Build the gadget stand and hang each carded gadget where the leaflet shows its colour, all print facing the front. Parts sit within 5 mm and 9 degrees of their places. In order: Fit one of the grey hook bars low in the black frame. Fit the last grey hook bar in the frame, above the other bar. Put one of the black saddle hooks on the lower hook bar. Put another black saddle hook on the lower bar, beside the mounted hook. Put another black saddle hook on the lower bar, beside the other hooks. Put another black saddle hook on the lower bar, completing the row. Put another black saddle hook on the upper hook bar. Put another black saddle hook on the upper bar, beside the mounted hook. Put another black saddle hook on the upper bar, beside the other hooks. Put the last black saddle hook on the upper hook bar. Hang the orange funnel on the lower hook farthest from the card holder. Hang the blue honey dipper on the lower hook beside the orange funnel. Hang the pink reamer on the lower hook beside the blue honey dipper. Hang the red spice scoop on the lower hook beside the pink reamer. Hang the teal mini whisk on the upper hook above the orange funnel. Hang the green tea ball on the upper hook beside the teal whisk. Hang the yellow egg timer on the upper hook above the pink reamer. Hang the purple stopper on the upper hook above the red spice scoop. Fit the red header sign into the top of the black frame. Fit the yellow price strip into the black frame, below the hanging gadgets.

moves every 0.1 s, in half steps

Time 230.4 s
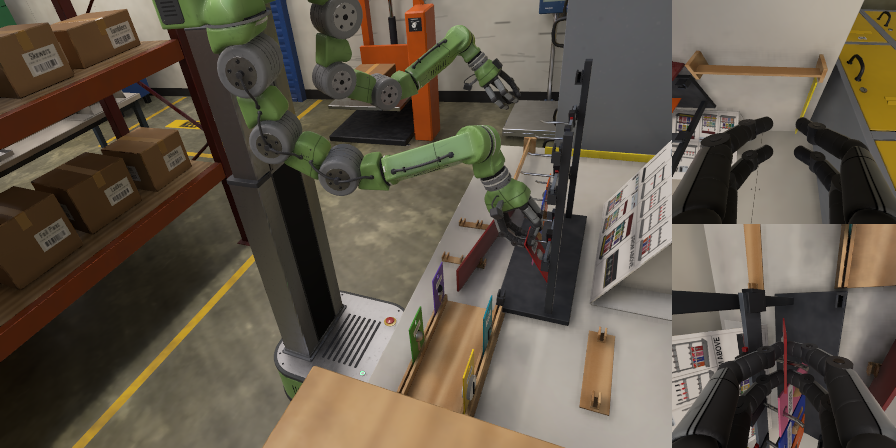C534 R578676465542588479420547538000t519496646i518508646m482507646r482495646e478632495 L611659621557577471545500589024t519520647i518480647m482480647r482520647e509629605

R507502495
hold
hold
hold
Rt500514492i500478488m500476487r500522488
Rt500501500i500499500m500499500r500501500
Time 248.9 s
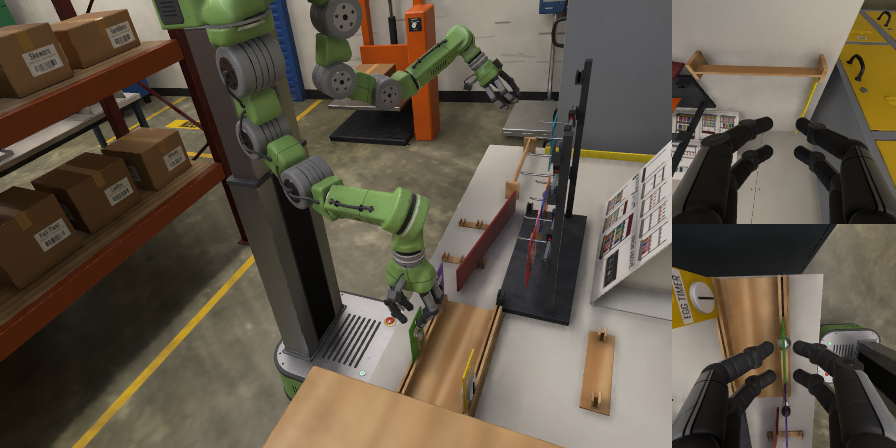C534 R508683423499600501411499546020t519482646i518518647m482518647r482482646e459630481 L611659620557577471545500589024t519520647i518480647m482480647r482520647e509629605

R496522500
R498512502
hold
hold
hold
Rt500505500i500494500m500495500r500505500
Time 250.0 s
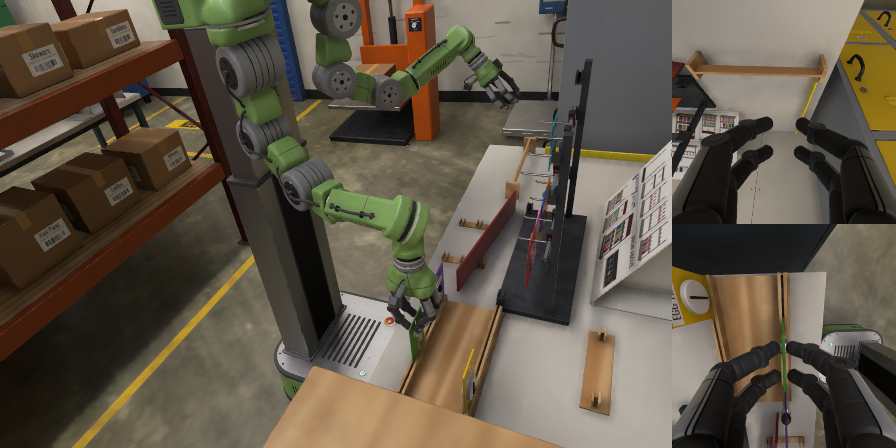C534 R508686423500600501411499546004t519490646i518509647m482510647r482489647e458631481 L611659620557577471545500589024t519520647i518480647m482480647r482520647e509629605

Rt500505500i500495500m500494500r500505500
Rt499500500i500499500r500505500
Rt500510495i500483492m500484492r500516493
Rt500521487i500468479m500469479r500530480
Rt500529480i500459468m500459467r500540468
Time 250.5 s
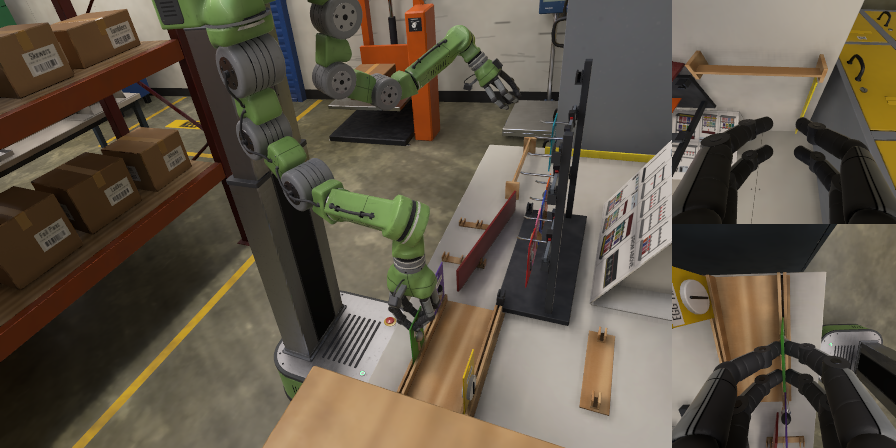C534 R508686423500600501411499546000t518492646i518506646m482506647r482493647e458631481 L611659620557577471545500589024t519520647i518480647m482480647r482520647e509629605

Rt500528481i500461469m500461469r500539469
Rt500527482i500461470m500461470r500538471
hold
Rt500527483
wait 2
R498478500
R500458498
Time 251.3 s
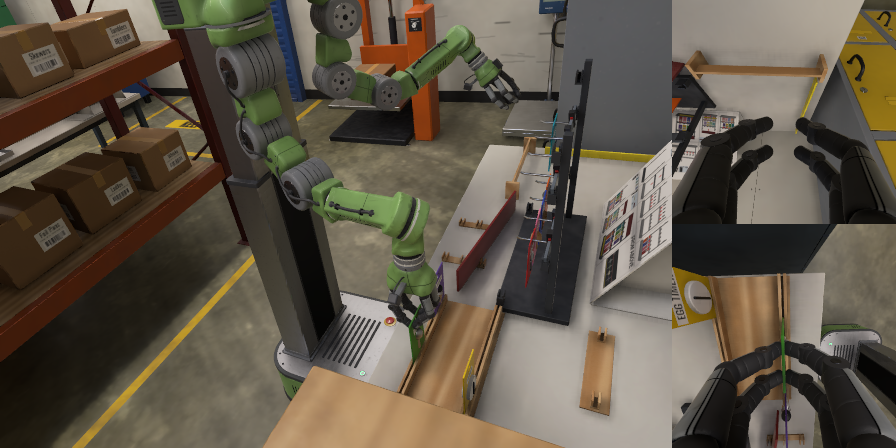C534 R508683423500600500411499546000t518493645i518506646m482506646r482494646e458630481 L611659620557577471545500589024t519520647i518480647m482480647r482520647e509629605

R517448490
R540448484
R561450496498500498500
R572452522497500494500
R572452558495500491500
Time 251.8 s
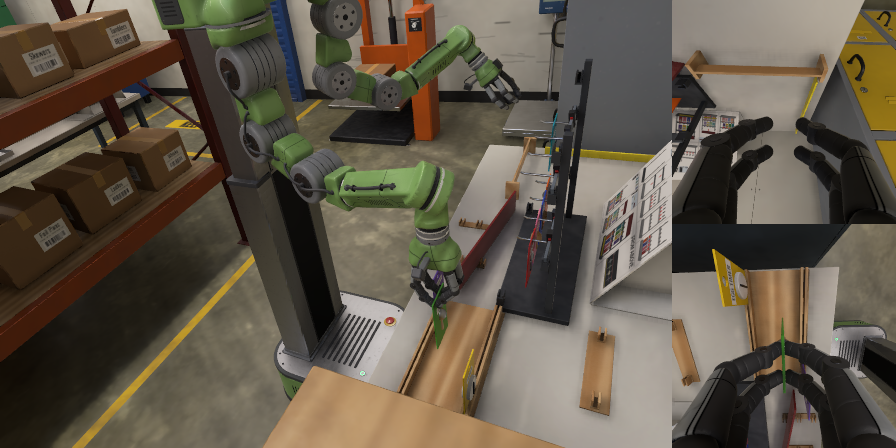C534 R522670424502600499411503546000t518493645i518506646m482506646r482494646e466624477 L612659620557577471545500589024t519520647i518480647m482480647r482520647e509629605

R567448591495500489500
R557448611497500490500
R548448616497500492500
R546448615499498494500
R548448616499498494500
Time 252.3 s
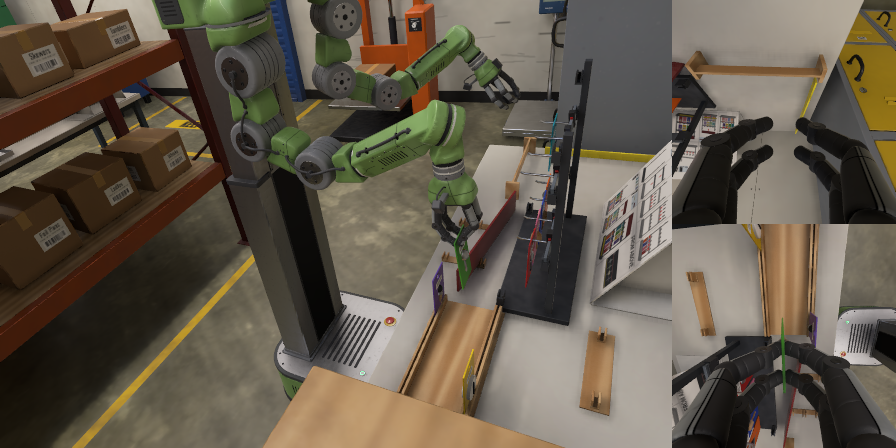C534 R538656454510599494411511545000t518493645i518506646m482506646r482494646e468623489 L611659621557577471545500589024t519520647i518480647m482480647r482520647e509629605

R550450614499500494500
R552450614499500494500e523474533 Le500502500
R557448611499500494500e531464531 Le500504500
R561450607501500494500
R568452604501500494500
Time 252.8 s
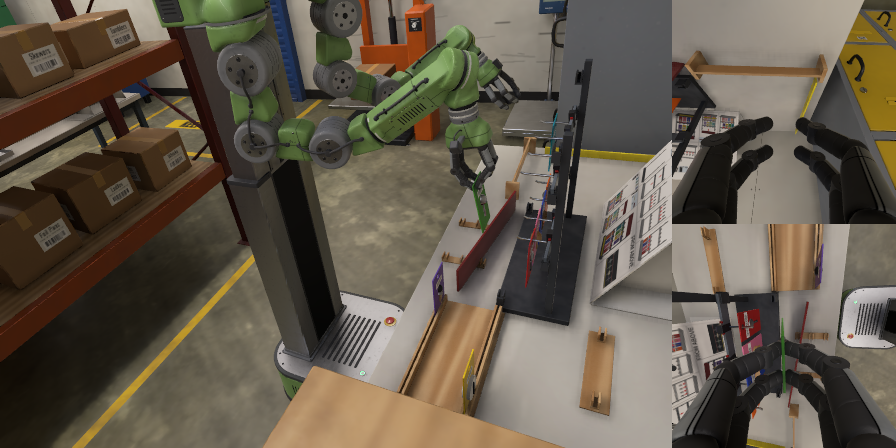C534 R554643484515599492412517545000t518493645i518506646m482506646r482494646e475615498 L611659621557577471545500589024t519520647i518480647m482480647r482520647e509630605

R574454600
R577454595498498496500
R577456589499498494500
R569462574
R557472552500500496500
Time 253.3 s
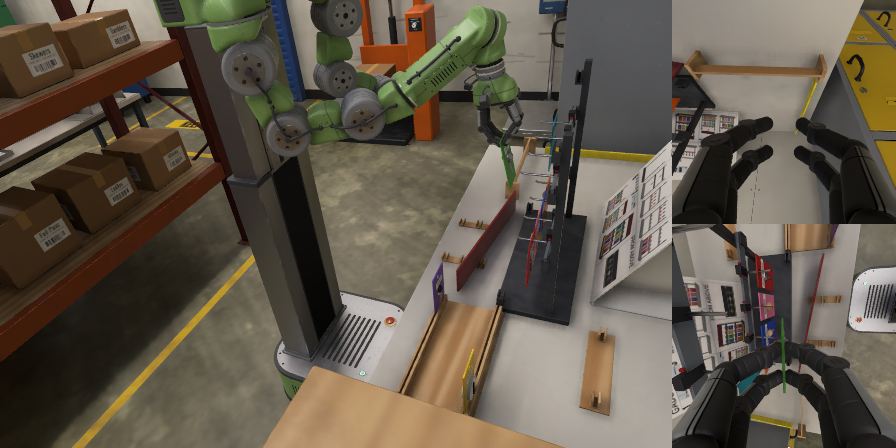C534 R575632507517598490412520544000t518493645i518506646m482506646r482494646e493605507 L612659621557577471545500589024t519520647i518480647m482480647r482520647e509630605

R547482527
R542492506
R535500492
R530504485
R515502488
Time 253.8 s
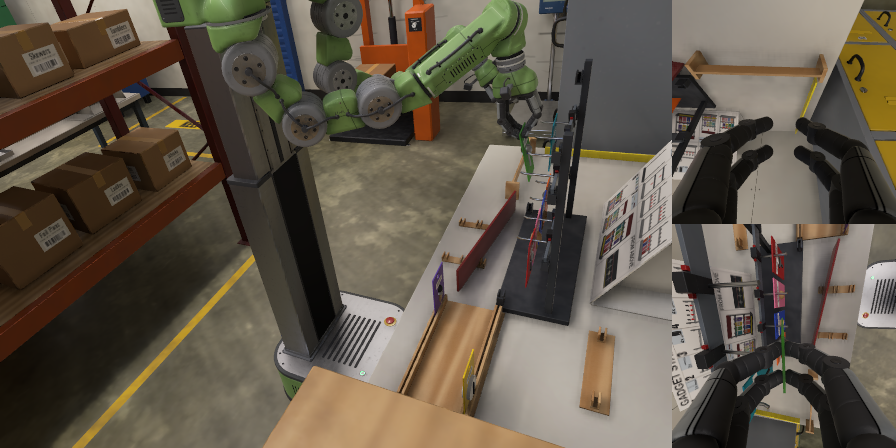C534 R586631508518598491412520544000t518493645i518506646m482506646r482494646e503600509 L612659621557577471545500589024t519520647i518480647m482480647r482520647e509630605

hold
hold
R496498498
R498498498500500498500
hold
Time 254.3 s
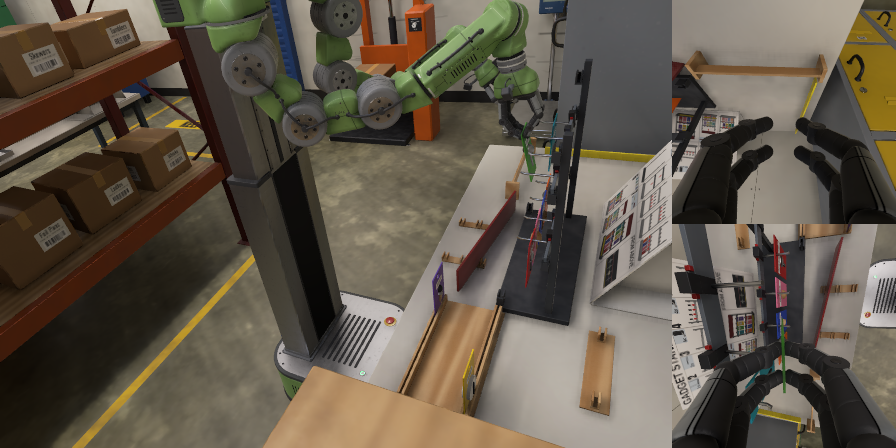C534 R586631508519598491413521544000t518493645i518506646m482506646r482494646e503601509 L611659621557577471545500589024t519520647i518480647m482480647r482520647e509630605

hold
hold
hold
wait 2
R494498497
hold
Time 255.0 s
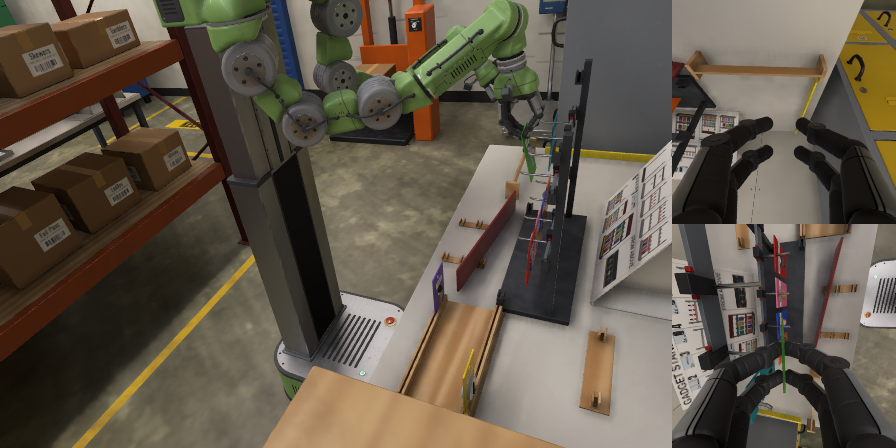C534 R586631508519598491413521544000t518493645i518506646m482506646r482494646e503601509 L612659621557577471545500589024t519520647i518480647m482480647r482520647e509630605

hold
Rt500526484r499539471
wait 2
R505498494500500502500
R511498491500500504500
R515498490
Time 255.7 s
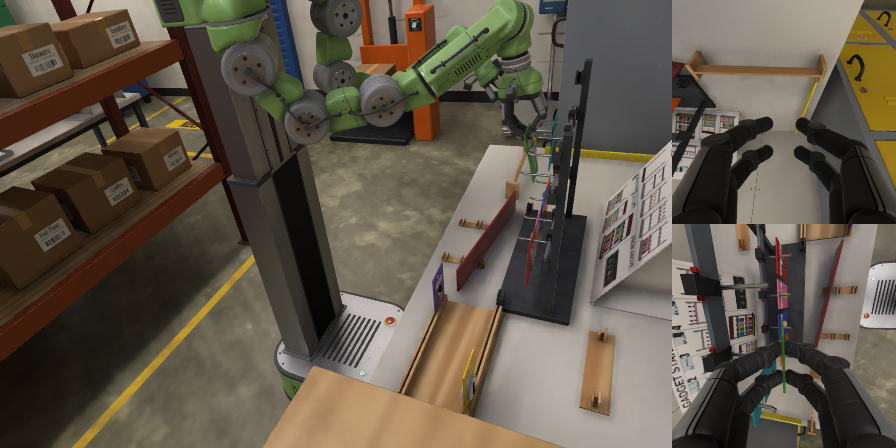C534 R588631507517598490412519544000t518493645i518505646m482506646r482494646e505599508 L612659621557577471545500589024t519520647i518480647m482480647r482520647e509630605

R515500490502500500500
R517502490500500498500
R519504488498500496500
R522504486497500492500
R522502484497500492500
